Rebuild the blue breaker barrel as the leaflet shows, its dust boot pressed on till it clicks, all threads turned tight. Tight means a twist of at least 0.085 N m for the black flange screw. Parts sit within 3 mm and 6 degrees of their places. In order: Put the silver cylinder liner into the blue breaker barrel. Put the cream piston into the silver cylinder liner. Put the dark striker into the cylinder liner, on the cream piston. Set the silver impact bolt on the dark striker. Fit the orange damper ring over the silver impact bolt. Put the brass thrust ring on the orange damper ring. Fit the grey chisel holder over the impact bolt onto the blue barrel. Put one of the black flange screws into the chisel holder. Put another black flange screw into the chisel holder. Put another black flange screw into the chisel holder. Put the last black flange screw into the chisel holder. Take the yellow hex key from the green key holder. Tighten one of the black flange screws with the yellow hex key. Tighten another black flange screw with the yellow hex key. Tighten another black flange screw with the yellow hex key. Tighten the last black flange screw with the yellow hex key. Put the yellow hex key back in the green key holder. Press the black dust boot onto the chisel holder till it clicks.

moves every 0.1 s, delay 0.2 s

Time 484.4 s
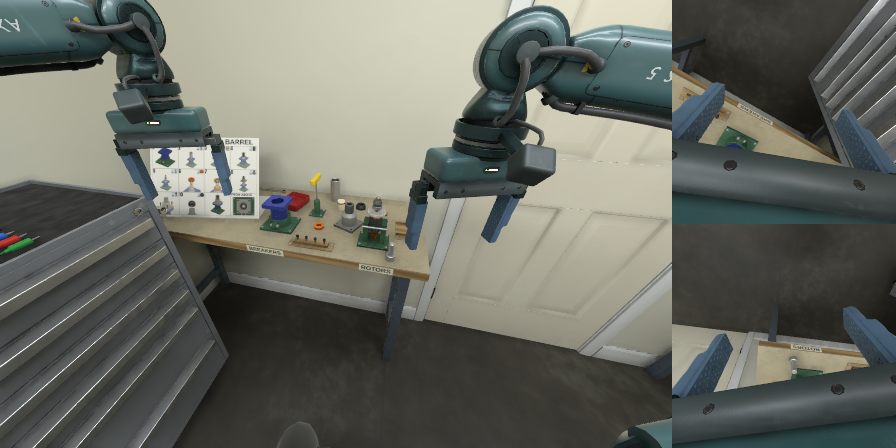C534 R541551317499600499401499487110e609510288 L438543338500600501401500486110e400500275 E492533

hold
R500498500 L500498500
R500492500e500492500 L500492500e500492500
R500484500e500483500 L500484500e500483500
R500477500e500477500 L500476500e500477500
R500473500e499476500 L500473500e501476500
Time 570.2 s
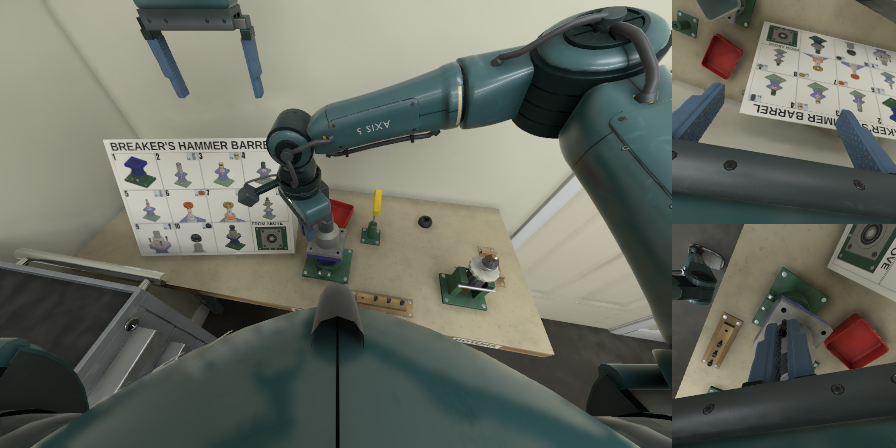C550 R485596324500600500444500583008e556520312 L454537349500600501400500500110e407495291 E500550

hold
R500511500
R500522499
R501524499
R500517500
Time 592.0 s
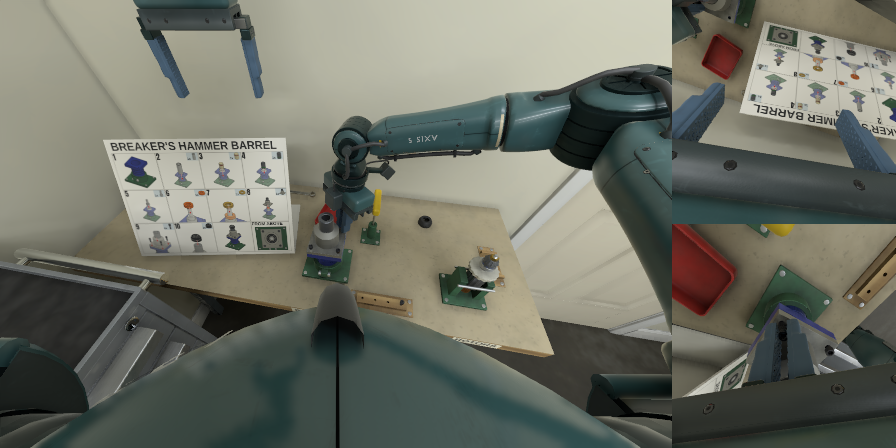C550 R504605336493600494557499418008e574530312 L454537349500600501400500500110e407495291 E500550

R502503500
R503502499
R502502498
R501503497
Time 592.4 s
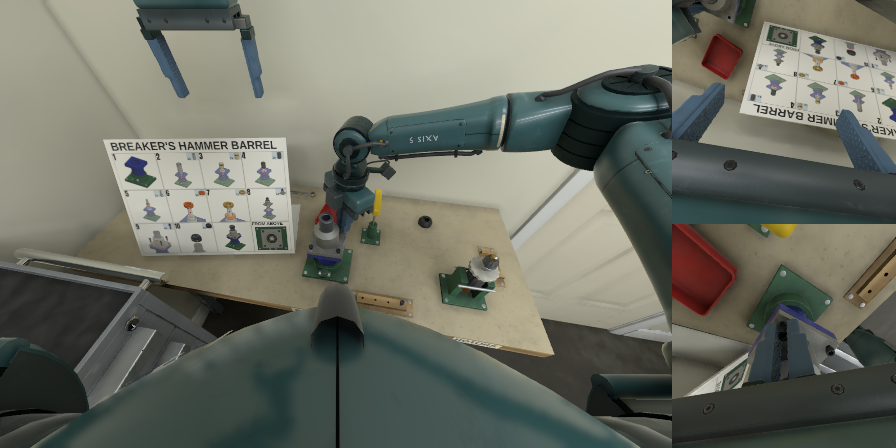C550 R504605336492600494557500418008e574530312 L454537349500600501400500500110e407495291 E500550

hold
R499502498
R498502498
R497503498
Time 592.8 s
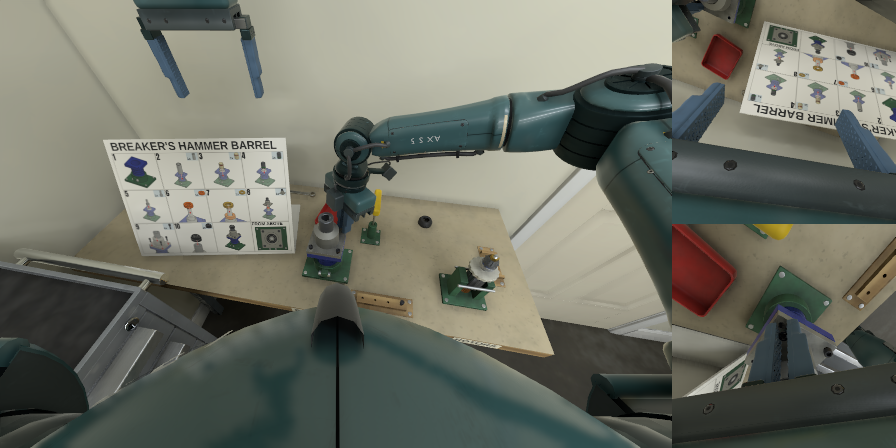C550 R504605336493600494557499418008e574530312 L454537349500600501400500500110e407495291 E500550

R496502499
R497502500
R498502501
R499503502
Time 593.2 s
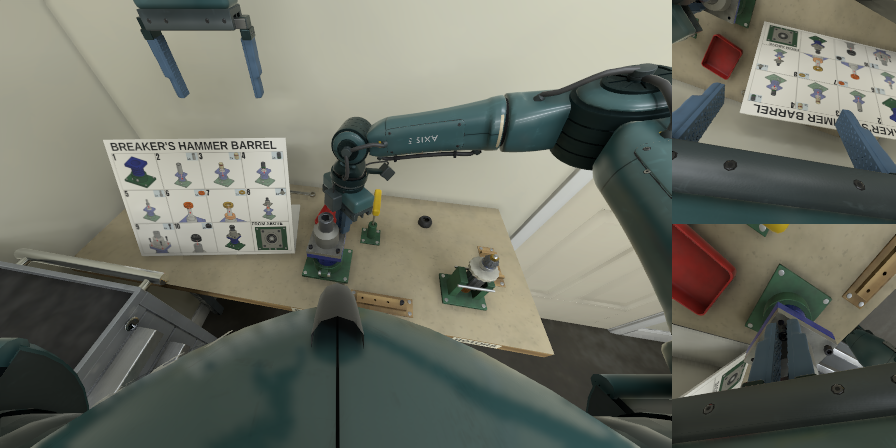C550 R503605336493600494557499418008e573530312 L454537349500600501400500500110e407495291 E500550

R499502503
R501502503
R502502504
hold
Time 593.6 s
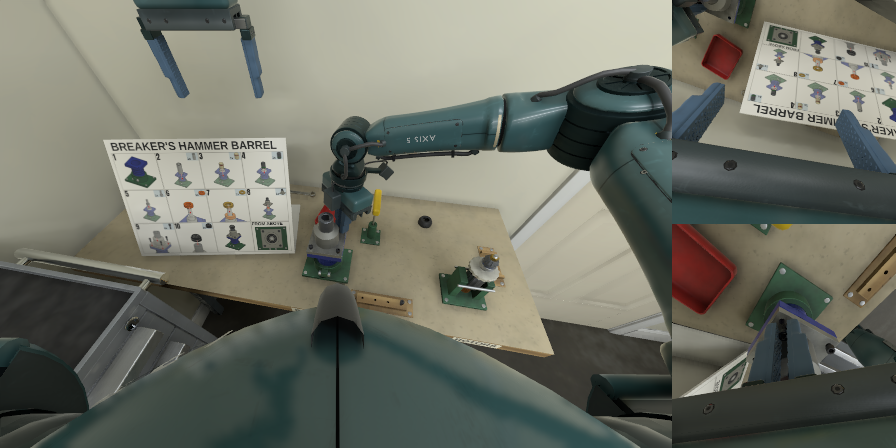C550 R503605336493600494557499418008e573530312 L454537349500600501400500500110e407495291 E500550

R503502502
hold
R501502501
R500503500
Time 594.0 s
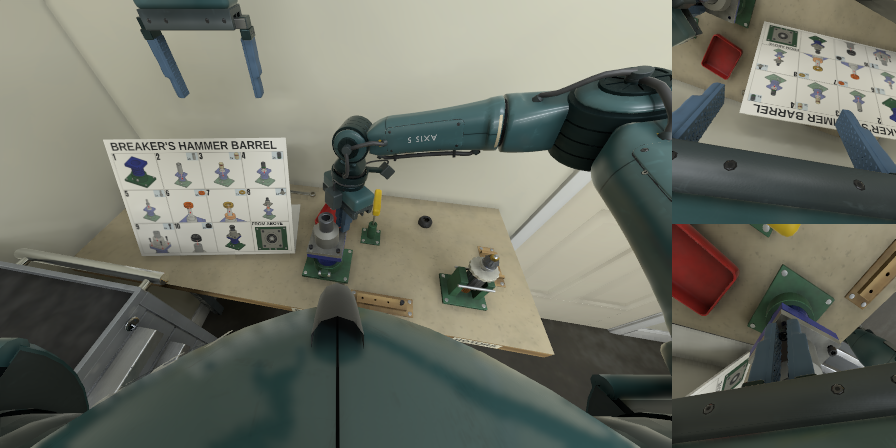C550 R503605337493600494557499418008e574530312 L454537349500600501400500500110e407495291 E500550

hold
R500504500
R500503500
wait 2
R500502500
R501502500
R501502499
R502502498
R503502498
hold
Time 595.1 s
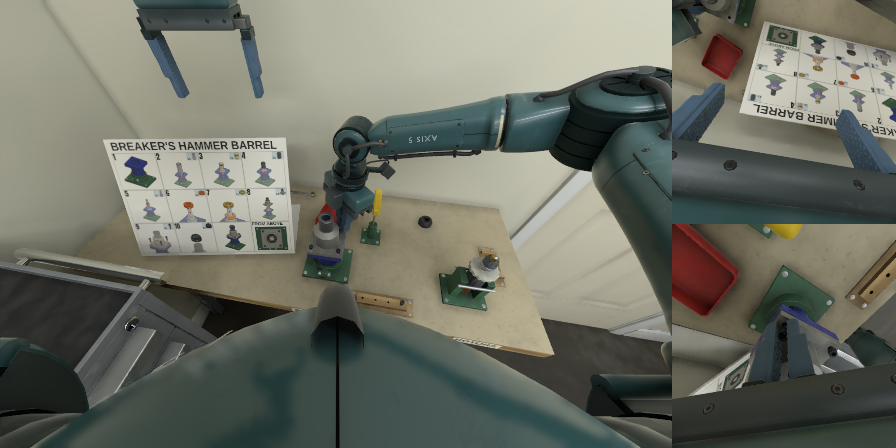C550 R504605337492600494557500418008e574530312 L454537349500600501400500500110e407495291 E500550

R503503498
R502502498
R502502497
hold
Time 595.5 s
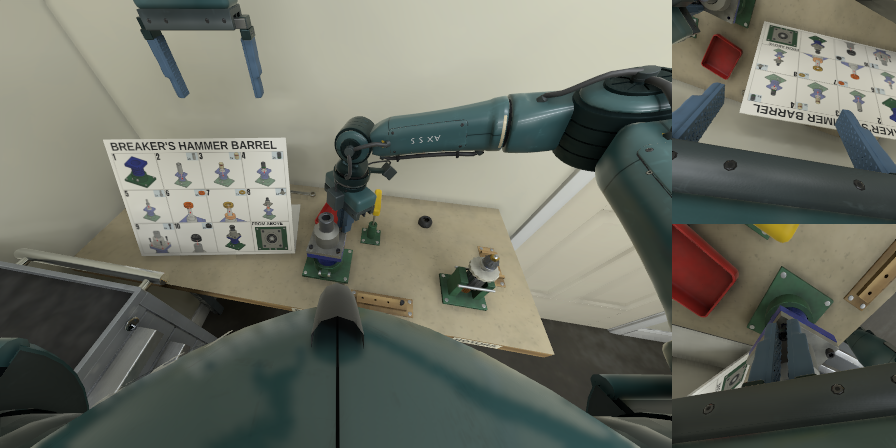C550 R504605336492600494557500418008e575530312 L454537349500600501400500500110e407495291 E500550

R500503497
R500503496
R499503496
R498502496
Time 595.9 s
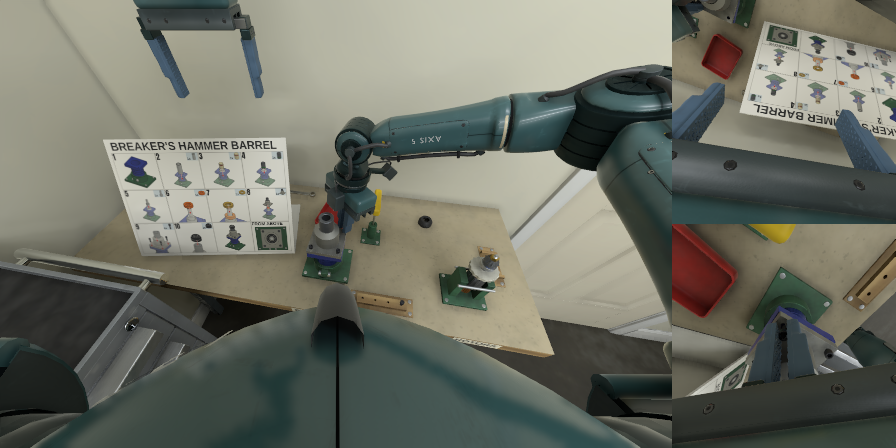C550 R504605336493600495557500418008e575530312 L454537349500600501400500500110e407495291 E500550

R498503496
R498503496
R497502498
R497502500
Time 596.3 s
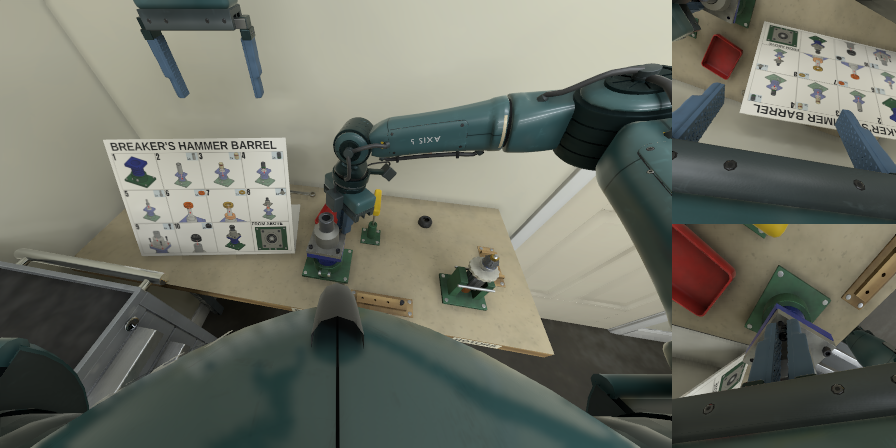C550 R504605335493600495557500418008e574530312 L454537349500600501400500500110e407495291 E500550

hold
R498502502
R498502503
R498502504
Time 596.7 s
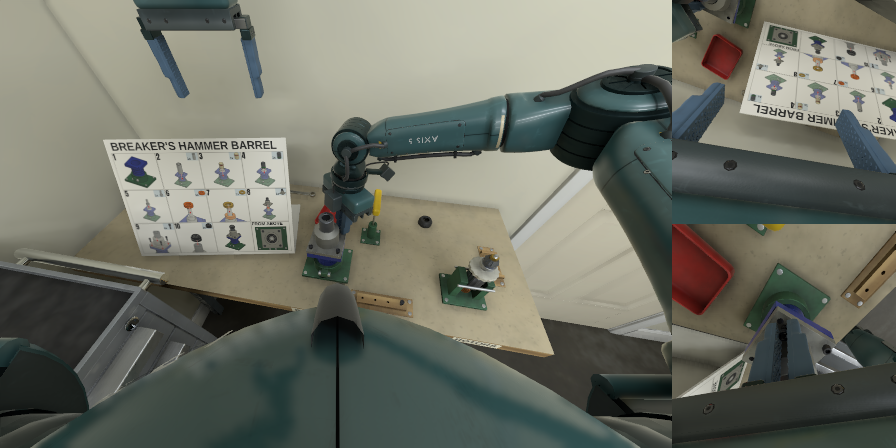C550 R503605335493600494557499418008e574530312 L454537349500600501400500500110e407495291 E500550

hold
R500502503
R501502503
R502502503
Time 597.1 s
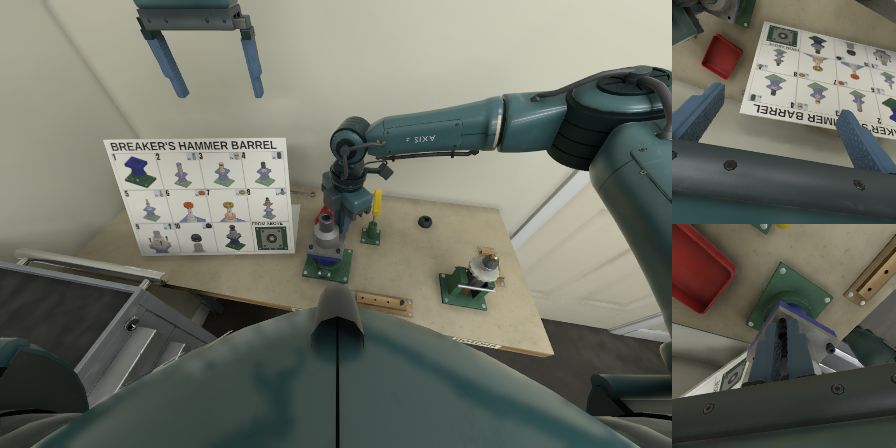C550 R503605336493600494557499418008e573530312 L454537349500600501400500500110e407495291 E500550

R503502503
R503502503
hold
R503502502
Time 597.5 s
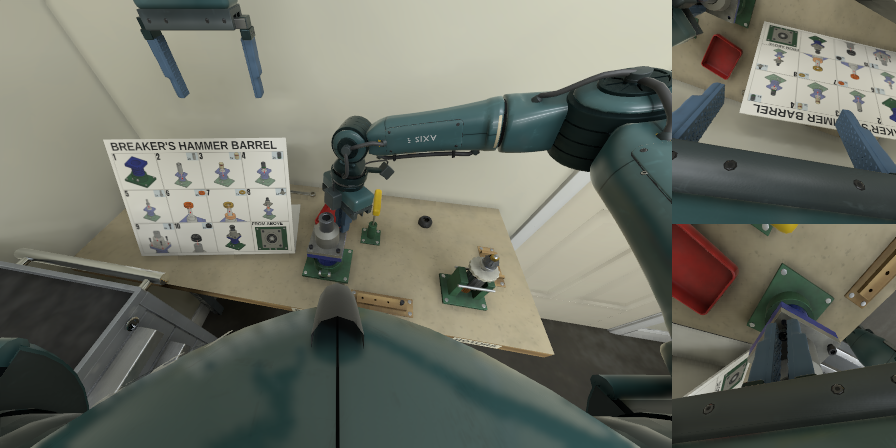C550 R503605337492600494557499418008e574530312 L454537349500600501400500500110e407495291 E500550

R503502501
hold
R500501500
R499501500
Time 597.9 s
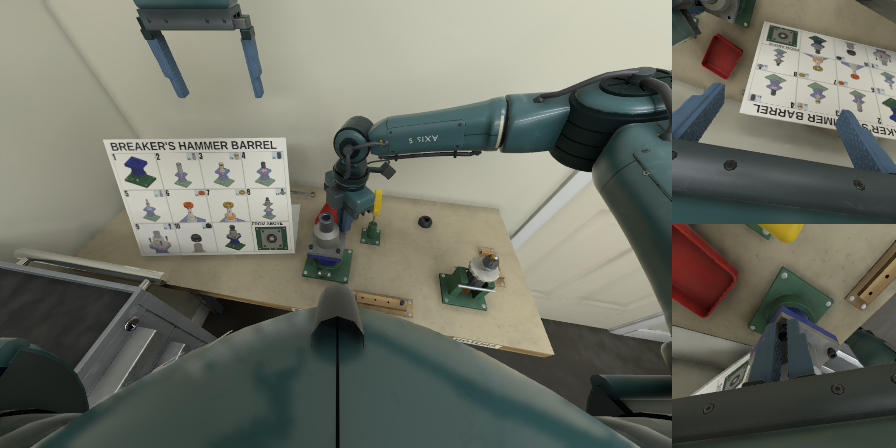C550 R504605337493600494557499418008e574530312 L454537349500600501400500500110e407495291 E500550

R499501500
R499502500
R500502500
R500503500
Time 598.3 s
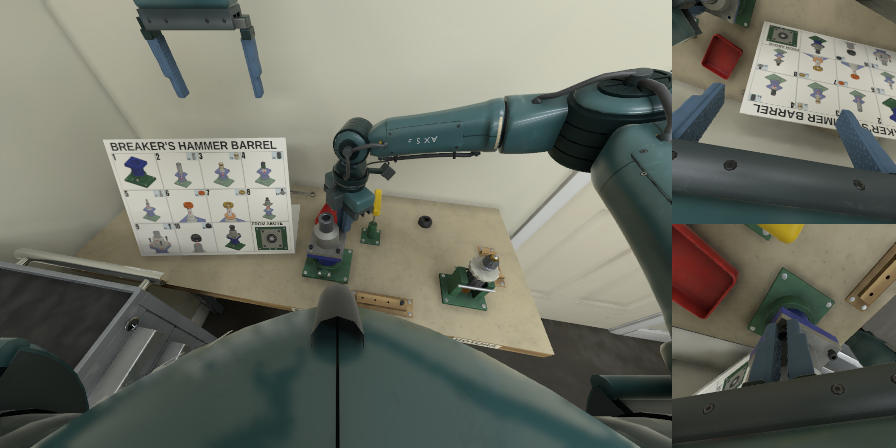C550 R504606337493600494557499418008e574531312 L454537349500600501400500500110e407495291 E500550

hold
R500502500
R500502500
R500503500
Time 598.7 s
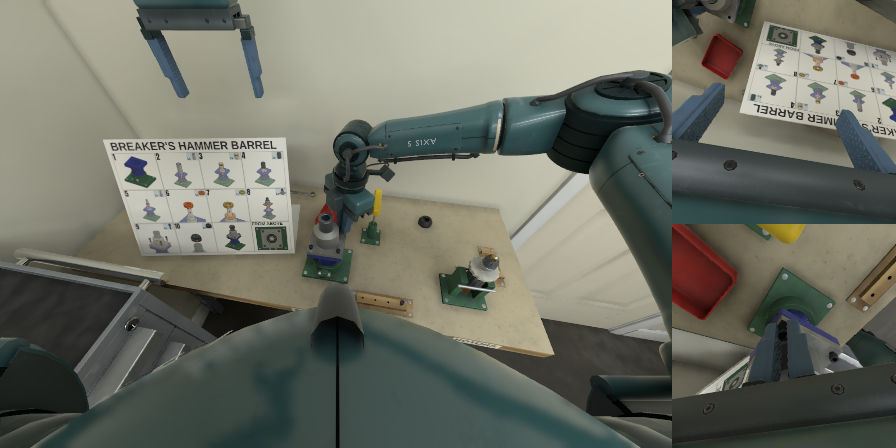C550 R504607337493600494557499418008e574531312 L454537349500600501400500500110e407495291 E500550

R500503500
R500503500
R500503500
R500504500
hold
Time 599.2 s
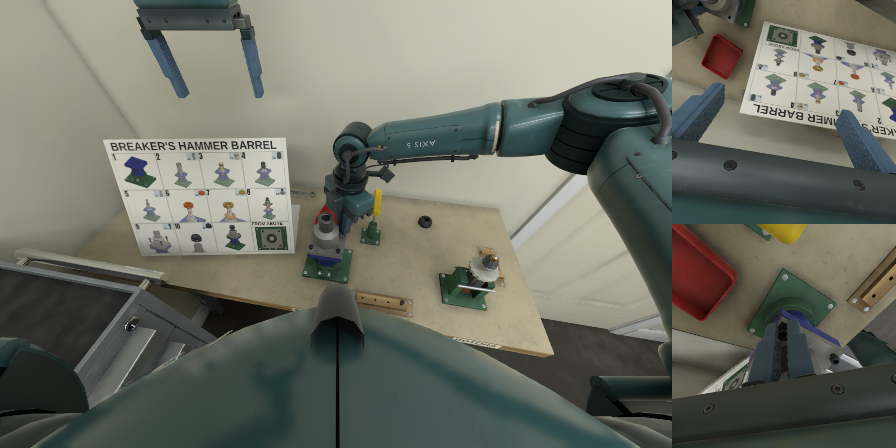C550 R504608337493600494557499418008e573532312 L454537349500600501400500500110e407495291 E500550

R500503500
hold
hold
R501502499
R500500500
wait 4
R500500500500500500512
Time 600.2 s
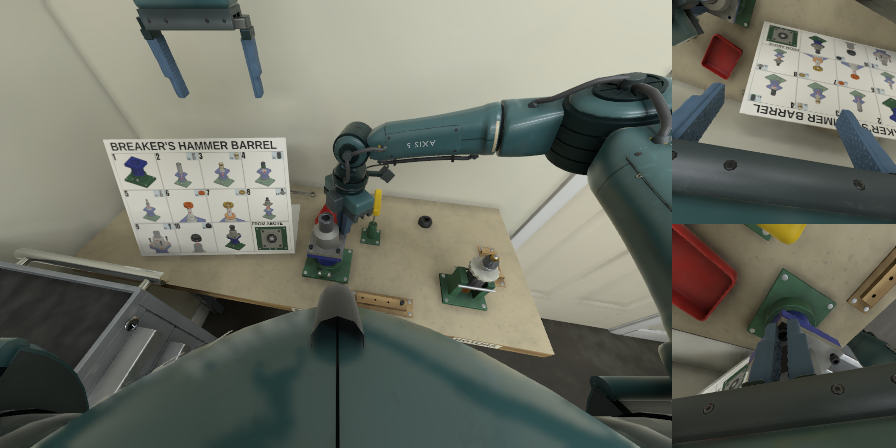C550 R504607337493600494557499418008e574531312 L454537349500600501400500500110e407495291 E500550

hold
hold
hold
R500498500
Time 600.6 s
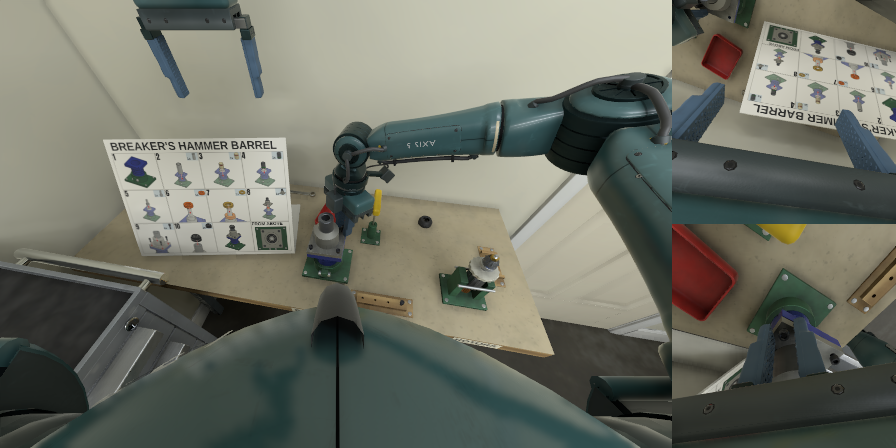C550 R504607337493600494557499418020e574531312 L454537349500600501400500500110e407495291 E500550

R501492499500499500500
R503487498500497500500
R506489494500495500500
R511495487501493499500
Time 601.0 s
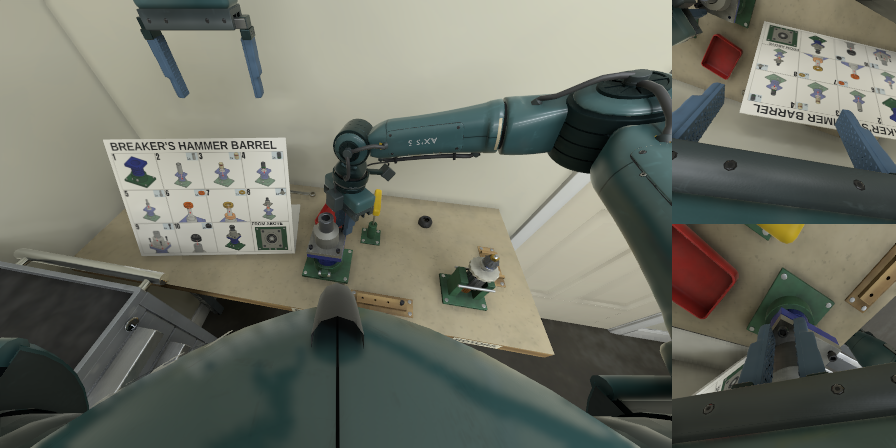C550 R505604336493600494559499419020e574530312 L454537349500600501400500500110e407495291 E500550

R520502478501488499500
R527507471501484499500
R530510467501482499500
R531512466502481498500
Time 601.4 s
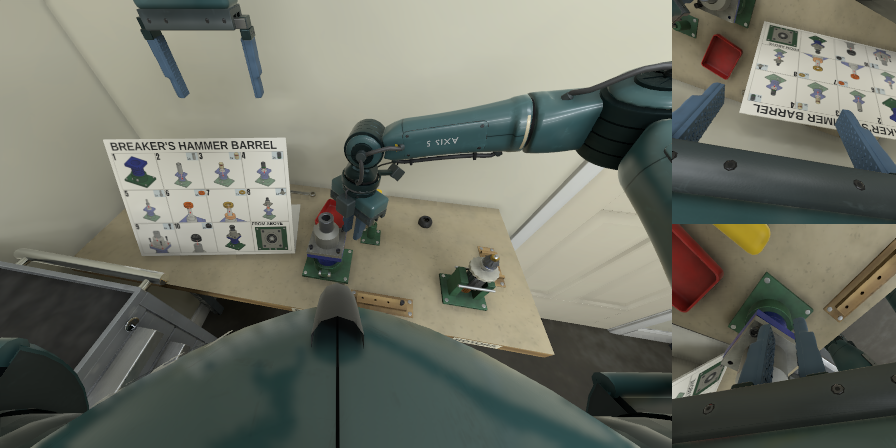C550 R512605328495600495571500429020e583528309 L454537349500600501400500500110e407495291 E500550

R531514466502480498500
R530515467501480499500
R529517467501481499500
R529518468502481499500
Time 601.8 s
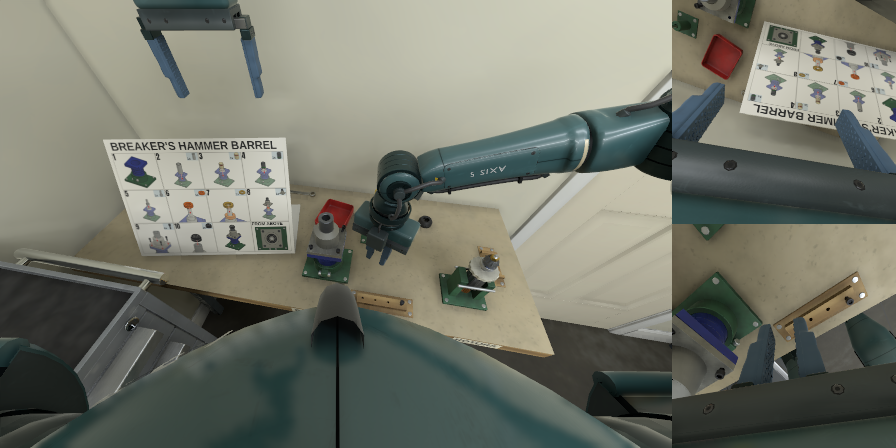C550 R526611313498600497589500455020e595529304 L454537349500600501400500500110e407495291 E500550

R525519471502482499500e519504488
R520520477501485499500
R512518487501489499500
R506515494500493500500
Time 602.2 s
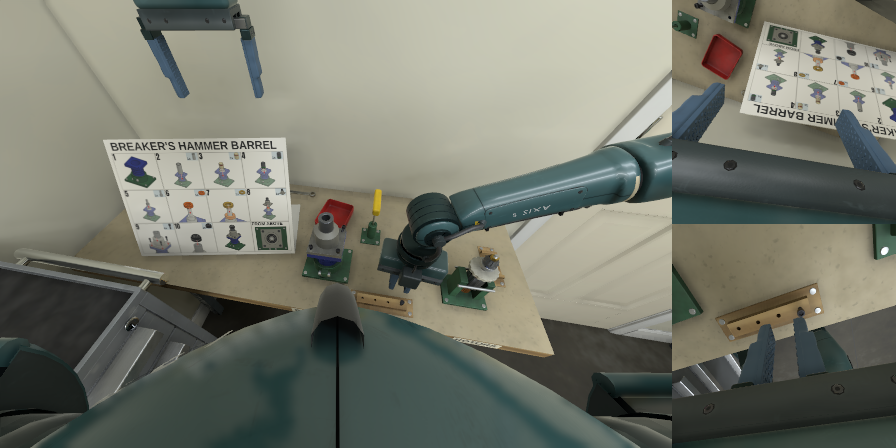C550 R536619302500600500597500478020e603532299 L454537349500600501400500500110e407495291 E500550

R502511498
R500508500
R500505500
R500503500
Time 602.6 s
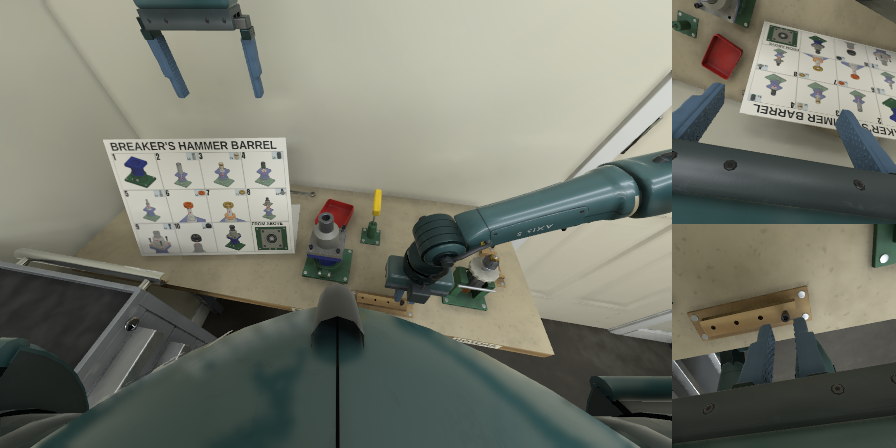C550 R537623301500600500598500482020e603535299 L454537349500600501400500500110e407495291 E500550

hold
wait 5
R499500501
hold
R500500500
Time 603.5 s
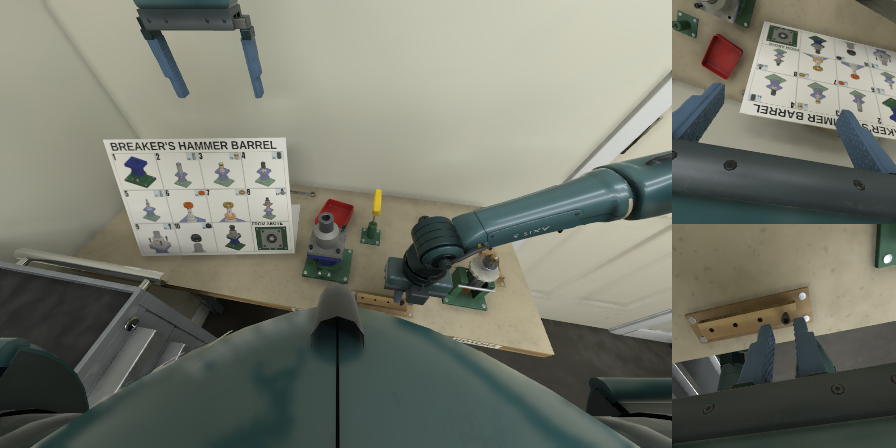C550 R537624301500600500598500482020e603535299 L454537349500600501400500500110e407495291 E500550

hold
R501501500
R502506501501500500500
R503511501
R503513500
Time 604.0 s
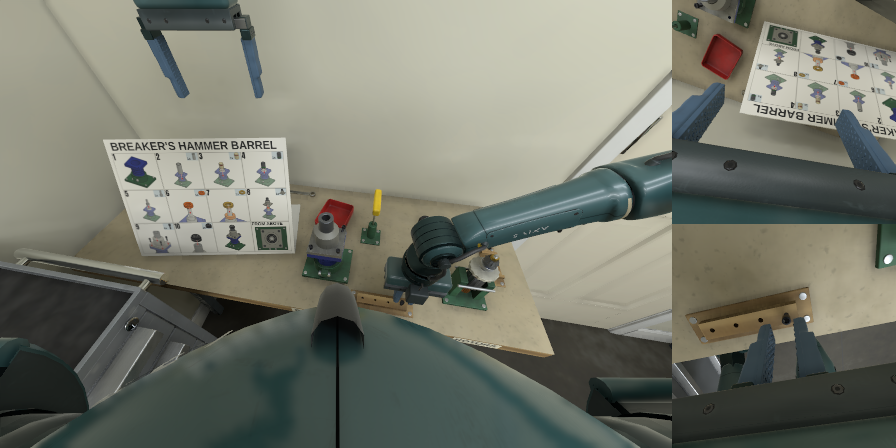C550 R537625301500600500598500482020e603536299 L454537349500600501400500500110e407495291 E500550

R501511500
hold
hold
R500500500
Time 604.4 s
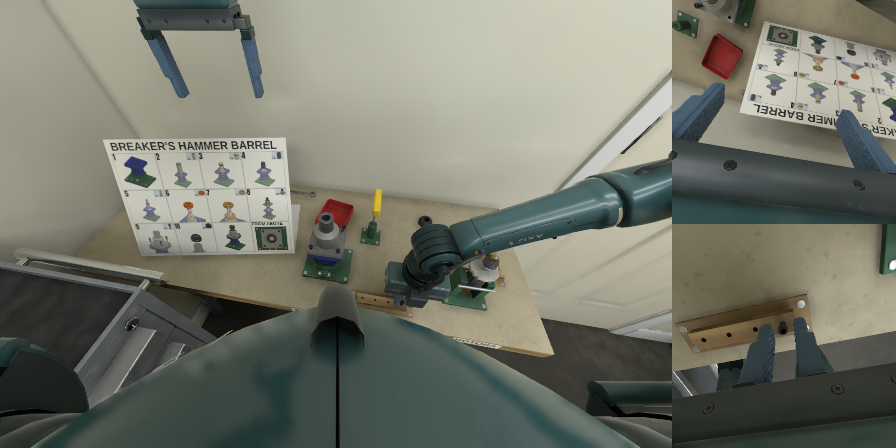C550 R538629301500600500598500482020e603538299 L454537349500600501400500500110e407495291 E500550

hold
R500500500500499500480
hold
R500500500500500500500
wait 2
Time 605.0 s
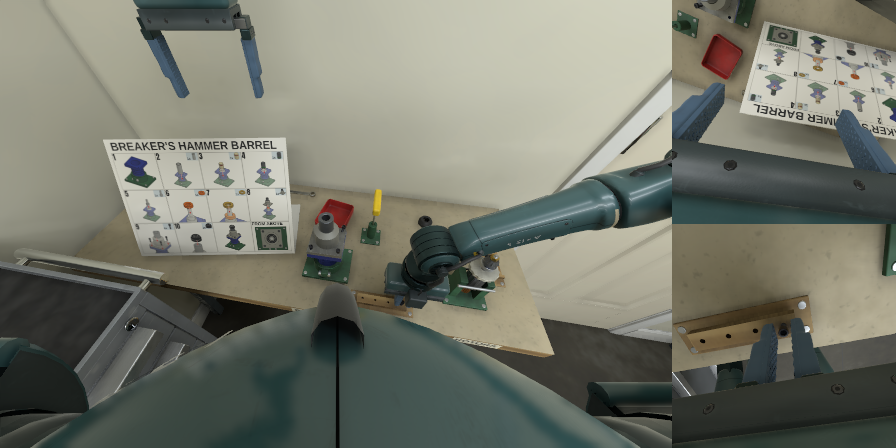C550 R538629301500600500598500482009e603538299 L454537349500600501400500500110e407495291 E500550

hold
R500495500
R500482500500499500500e502486498
R499470502500498500500
R495467507500495500500
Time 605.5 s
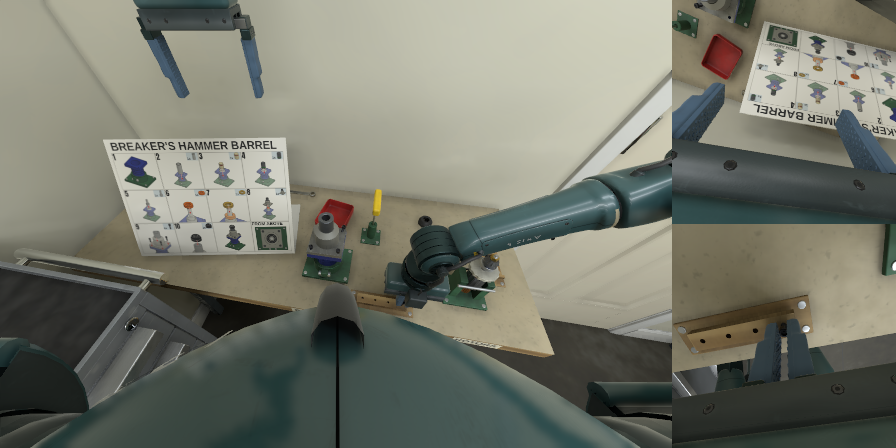C550 R538626301500600500598500483008e604536299 L454537349500600501400500500110e407495291 E500550

R491468514500493500500
R485468523500490499500
R479468531500489499500
R475470536500488500500
